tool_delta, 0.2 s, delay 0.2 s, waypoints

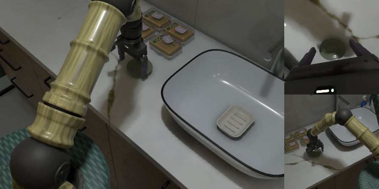R -47 837 842, -1 100 0, -71 0 71, 110. Camera 880, -1 77 64, 100 1 0

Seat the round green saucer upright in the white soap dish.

R498496519
